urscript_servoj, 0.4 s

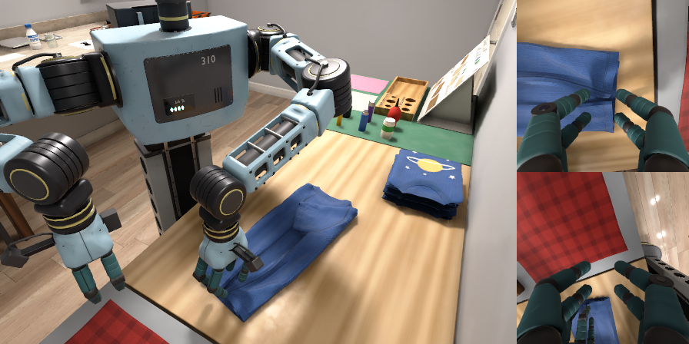R joints 109 81 -108 129 -88 88 44, 366 -298 141, 0 1 -100, -100 -6 0, 30, tips 18 -23 131, 19 23 131, -19 24 131, -19 -23 131. L joints 90 -5 -106 77 -86 74 4, 414 -103 47, 0 0 -100, 21 -98 0, 32, tips 19 24 131, 19 -24 131, -19 -24 131, -19 24 131. Torso joints 690. Base. Camera 771 -265 584, -68 45 -58, 55 83 0
servoj([1.8937, 1.4178, -1.8925, 2.2572, -1.5327, 1.5355, 0.7674]) # right
rq_move(187) # right
set_thumb([0.018, -0.023, 0.131]) # right
set_index([0.019, 0.023, 0.131]) # right
set_middle([-0.019, 0.024, 0.131]) # right
set_ring([-0.019, -0.023, 0.131]) # right
servoj([1.5720, -0.0929, -1.8576, 1.3359, -1.4986, 1.2936, 0.0615]) # left
rq_move(182) # left
set_thumb([0.019, 0.024, 0.131]) # left
set_index([0.019, -0.024, 0.131]) # left
set_middle([-0.019, -0.024, 0.131]) # left
set_ring([-0.019, 0.024, 0.131]) # left
set_torso([0.690])
set_base([0.000, 0.000, 0.0000])

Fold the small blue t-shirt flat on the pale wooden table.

set_ring([-0.019, -0.024, 0.131]) # right
servoj([1.5652, -0.0924, -1.8655, 1.3380, -1.5074, 1.2819, 0.0833]) # left
rq_move(181) # left
set_base([0.000, 0.000, -0.0005])
